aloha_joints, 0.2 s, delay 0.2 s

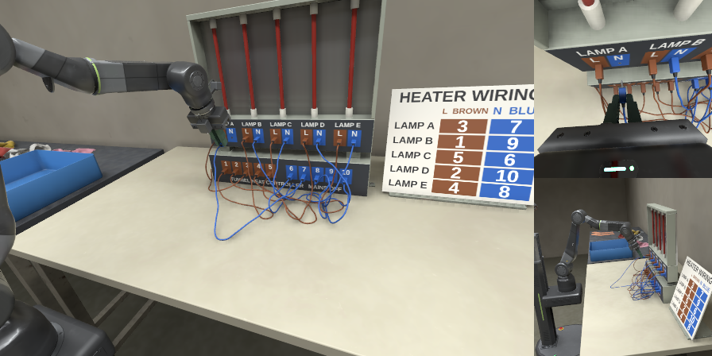R joints 16 31 65 8 59 -19, 649 -209 177, 44 0 -90, 0 -100 0, 12. Torso joints 322. Base. Camera -26 -640 430, 82 35 -45, 35 -93 -9
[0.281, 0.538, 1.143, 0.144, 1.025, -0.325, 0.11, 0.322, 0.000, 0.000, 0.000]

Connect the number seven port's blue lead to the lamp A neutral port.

[0.263, 0.607, 1.039, 0.133, 1.058, -0.299, 0.00, 0.322, 0.000, 0.000, 0.000]
